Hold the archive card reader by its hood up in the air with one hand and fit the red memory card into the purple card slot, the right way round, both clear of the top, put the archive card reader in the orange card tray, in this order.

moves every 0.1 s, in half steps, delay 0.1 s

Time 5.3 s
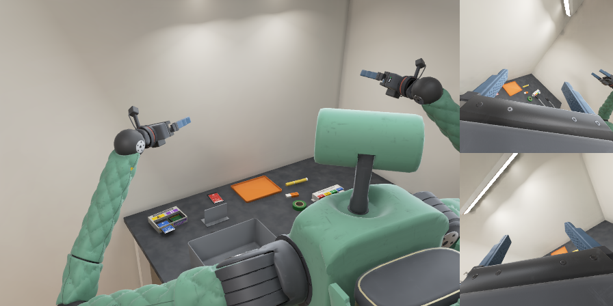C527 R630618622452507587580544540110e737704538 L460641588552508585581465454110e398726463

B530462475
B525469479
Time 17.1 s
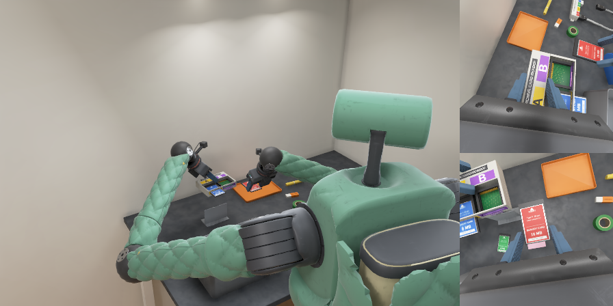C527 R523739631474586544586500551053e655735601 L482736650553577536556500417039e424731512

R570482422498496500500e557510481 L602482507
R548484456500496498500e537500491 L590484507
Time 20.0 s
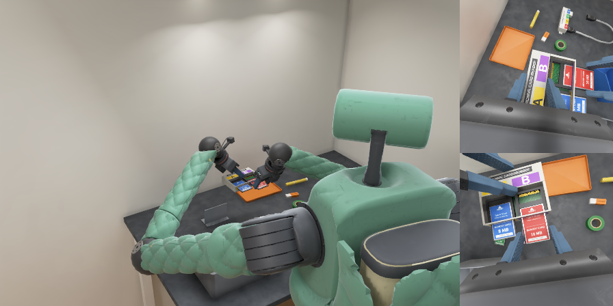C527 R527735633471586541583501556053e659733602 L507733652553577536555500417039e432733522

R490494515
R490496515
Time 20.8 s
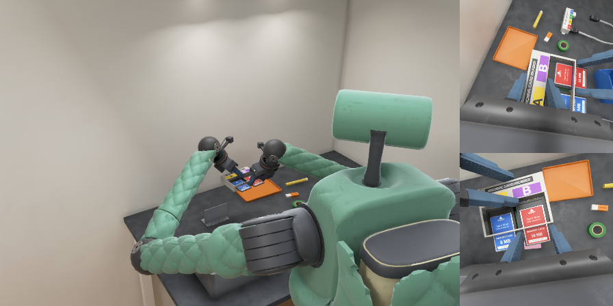C527 R524735638472587540582500557053e656732604 L505733653552577538557502418039e432733522

R510496487
R510498485
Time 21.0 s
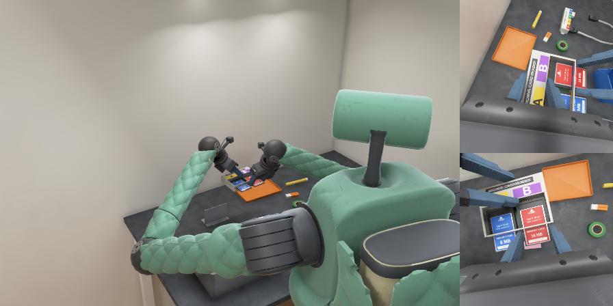C527 R524734637472587541583500556053e657732603 L506733653552577537556501417039e432733522

R508498487
hold
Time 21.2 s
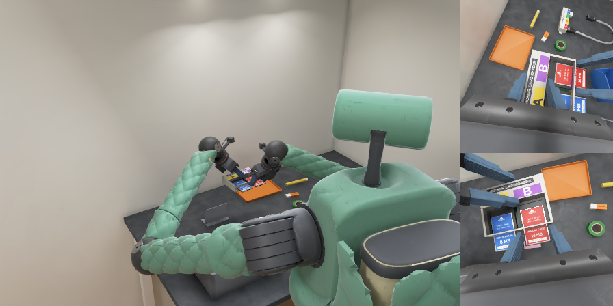C527 R525734636471586542583500556053e658732603 L507733652553577535556500417039e432733522

L498494500
hold
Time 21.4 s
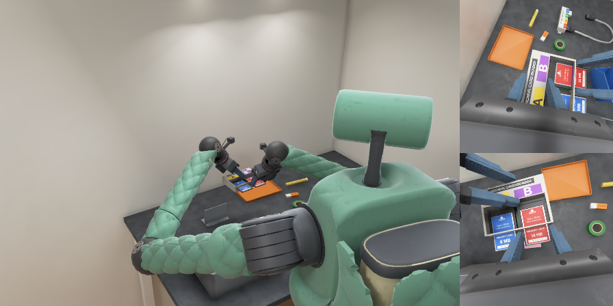C527 R525734636471586543583501556053e658733603 L507733652554577535555499417039e432733522

R503498494498498500510
R505498495498498500507
hold
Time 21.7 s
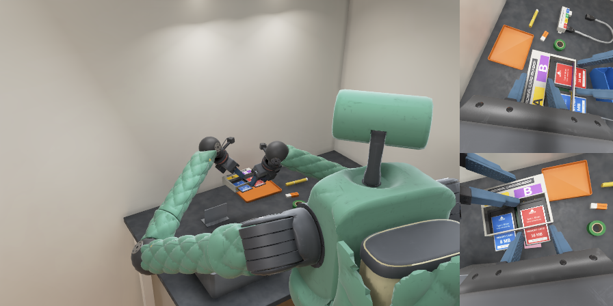C527 R525734636471586542583501556053e658733603 L507733652553577535555500417039e432733522

hold
R504496497
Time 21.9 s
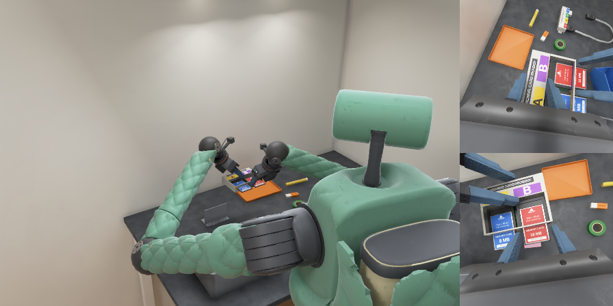C527 R525735635471586542583501556060e658733603 L507733652553577535555500416039e432733522

R512492485
R524486471500500500503 L502496502
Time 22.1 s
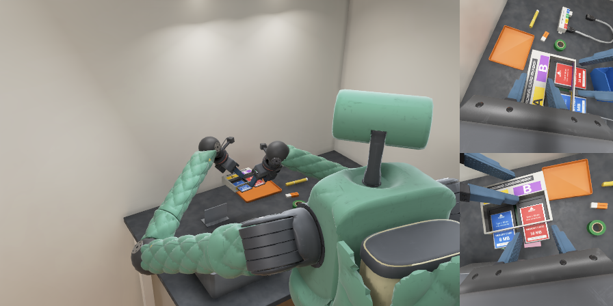C527 R526734635471586542583501556060e659733603 L507733652553577535555500417039e432733522

R543480459 L509500521
R563478461502498500508e552504484 L516506546
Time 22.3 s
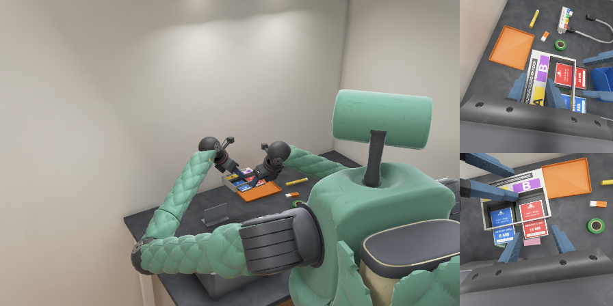C527 R528733632471586542583501556063e662732602 L507733653553577535555500417039e433733524

R587484485502496502500 L527516576
R601494511504496502507 L531520594
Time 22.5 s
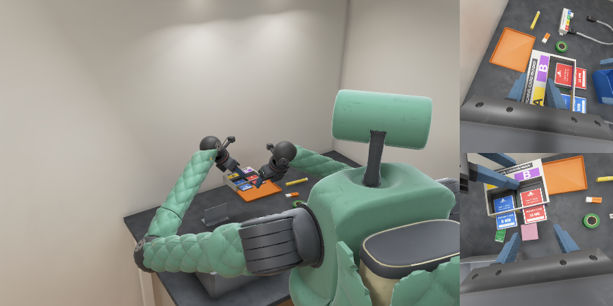C527 R533731629470586542582501557068e666733601 L508734657554577535555500416039e435733526

R611498528504494502500 L535526607e580488587
R611498530503494504506 L533522609502500500500e584484587
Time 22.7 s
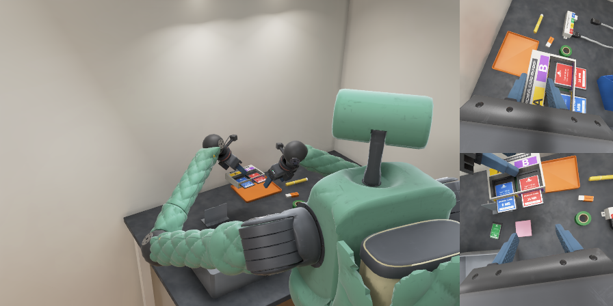C527 R543731629469585543582501558075e677732598 L511737666554577535555500416039e441732533

R607496529503494504500 L532526603e586480583
R607496527506494503507 L530528602
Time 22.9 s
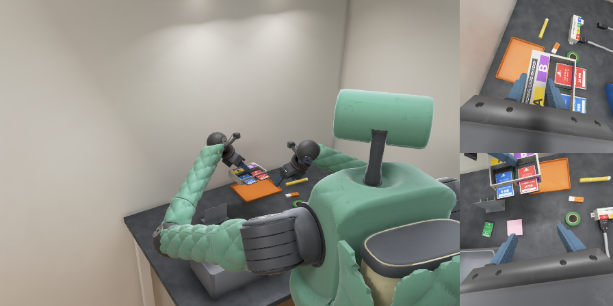C527 R554731633467584543580501560081e689729595 L514740678554577535555500416039e448730541

R607496527506494503500 L528540598
R605496527506494503506 L525552590502498500500
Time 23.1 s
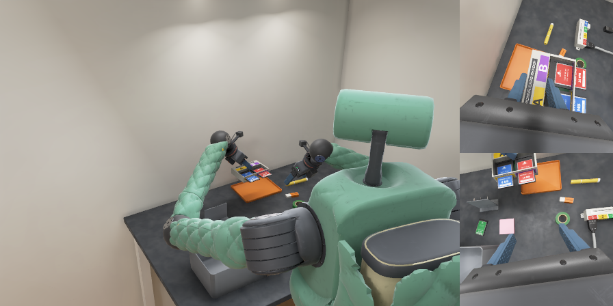C527 R566731636465583544579501562088e702726590 L518743689554577535554500416039e457728549

R603498529504494502500e600462444 L521568577
R603496529503494504506e596460439 L516580562
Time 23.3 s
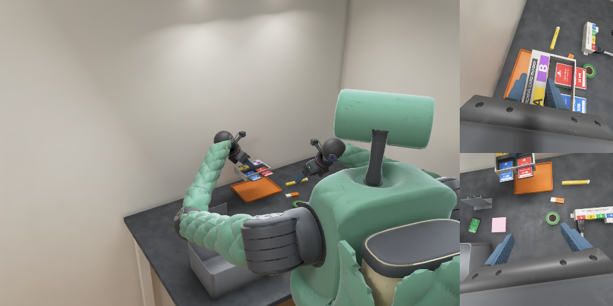C527 R577731639463582544577501563094e714721584 L521749698554577535554500416039e465725556

R605496529503494504500e594452437 L512574548
R609496528506494503507e593442435 L508556533
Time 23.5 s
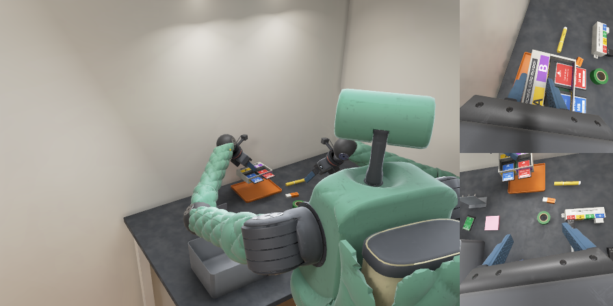C527 R587731642461581544576501565100e724717578 L523757706554576536555501416039e473723560

R607496527506494503500e585438436 L502528514
R603494527506494503503 L498508502
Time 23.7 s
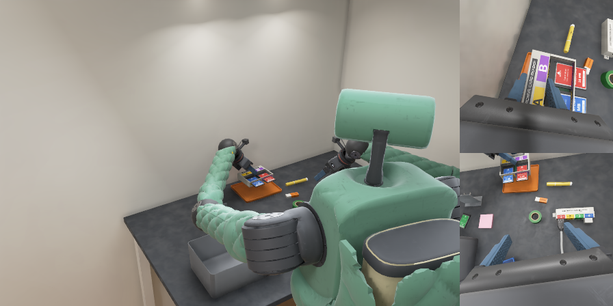C527 R599731645459579545575501567107e735710571 L524764710554576536555501416039e478722563

R584494523504494502500
R566494518504496502500
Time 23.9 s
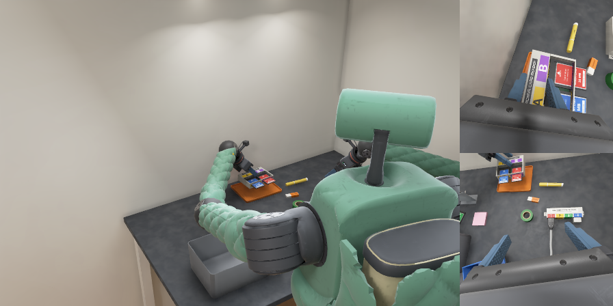C527 R609731648457578545573501568110e743703564 L524766711553577536555501416039e479722564

R535498508
R512500501
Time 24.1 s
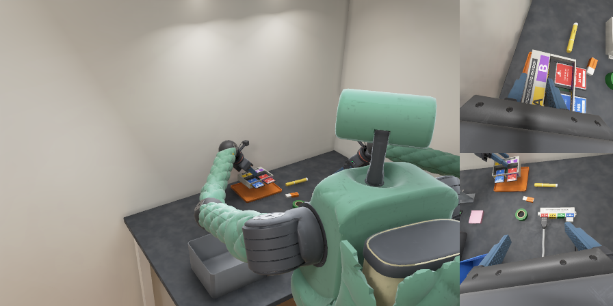C527 R617730651455577546572500570110e749697559 L524766711553577536555501416039e480722564

hold
R498496498 L499494496
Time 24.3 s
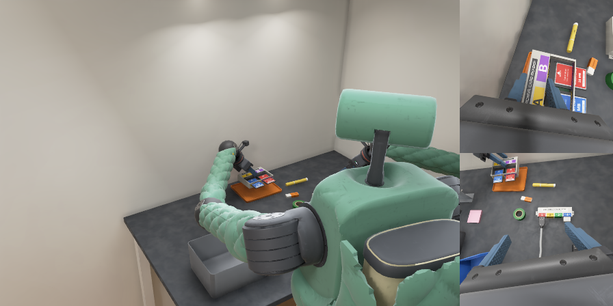C527 R619731651455577546572500570110e750696558 L524766711553577536555501416039e480722564

hold
hold
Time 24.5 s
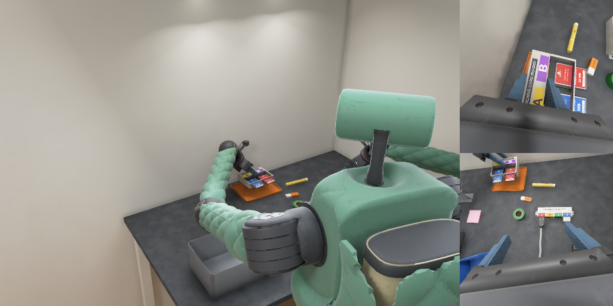C527 R619731651455577546572500570110e750696558 L524766711553577536555501416039e480722564

R499494496
R497494494
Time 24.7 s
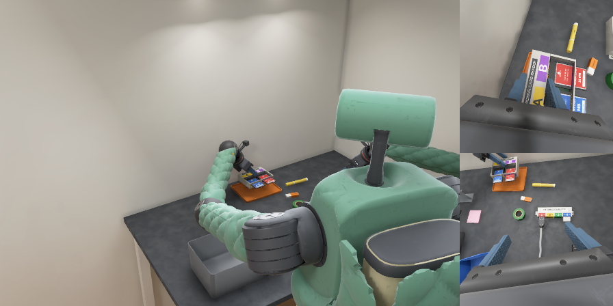C527 R619731651455577546572500570110e750696558 L524766711553577536555501416039e480722564

hold
hold
